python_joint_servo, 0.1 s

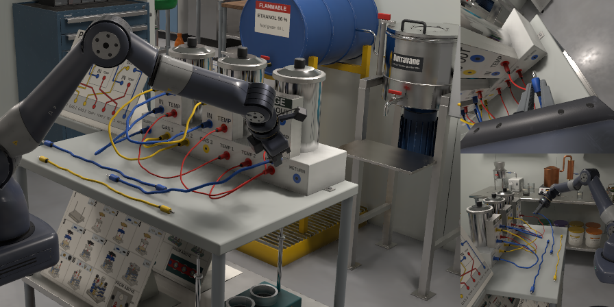R joints 45 50 57 42 63 -41, 600 -347 125, 60 25 -76, -19 -88 -44, 15. Torso joints 489. Base. Camera -716 -1407 703, 70 64 -32, 68 -73 2
arm.servo_j([0.780, 0.869, 0.998, 0.740, 1.091, -0.724])
arm.gripper.move(0.015)
torso.move(0.489)
base.move(0.000, 0.000, 0.000)

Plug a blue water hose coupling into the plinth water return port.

arm.servo_j([0.805, 0.981, 0.836, 0.754, 1.262, -0.792])
arm.gripper.move(0.000)
